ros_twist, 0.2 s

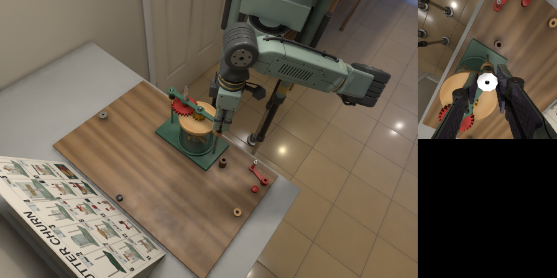R 568 -18 212, 0 0 -100, 97 25 0, 27. Base. Camera 1025 50 807, -54 -11 -84, -36 93 11

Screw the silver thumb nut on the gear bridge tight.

twist: {linear: {x: 0.001, y: 0.002, z: -0.002}, angular: {x: 0.00, y: 0.00, z: -2.15}}
gripper: {position: 0.018}
cmd_vel: {linear: {x: 0.000, y: 0.000}, angular: {z: 0.00}}
